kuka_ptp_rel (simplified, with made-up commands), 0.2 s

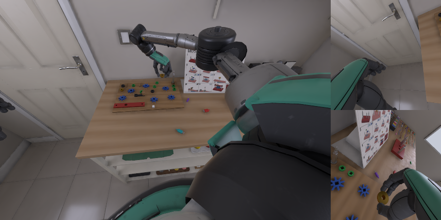R joints 97 37 -100 56 -106 115 -42, 545 -385 201, 0 1 -100, -55 -83 -1, 23, tips 16 28 124, 24 67 125, 6 65 125, -10 43 56, -22 42 50. L joints 53 41 -30 118 44 -105 41, 487 189 279, 0 0 -100, -100 0 0, 96, tips 15 12 123, 21 -106 124, 4 -106 125, -13 -107 122, -28 -104 102. Torso joints 352. Base. Head -37 46. Camera 79 -49 528, 53 -42 -74, -60 -80 2

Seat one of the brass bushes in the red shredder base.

R: PTP_REL {A1 -0.01, A2 0.09, A3 0.08, A4 0.05, A5 -0.05, A6 0.04, A7 -0.05}
R: GRIP(8.5)
L: PTP_REL {A1 0.09, A2 -0.09, A3 -0.09, A4 -0.04, A5 -0.05, A6 -0.06, A7 0.03}
SET_base({forward -0.1, left -0.6, turn_left -0.08})
